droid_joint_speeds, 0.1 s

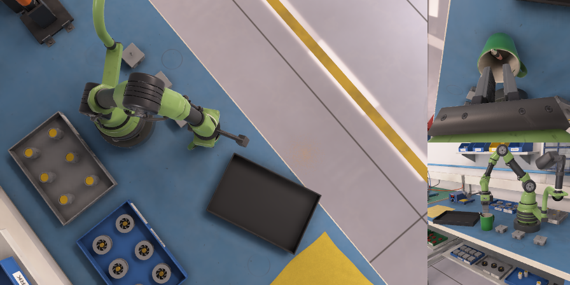R joints 7 33 123 -1 28 -15, 265 -23 128, 1 4 -100, -7 -100 -4, 17. Camera 302 -154 1052, -2 11 -99, 99 10 -1

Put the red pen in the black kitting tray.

[-0.02, 0.36, 0.04, 0.29, -0.47, -0.04, 0.82]
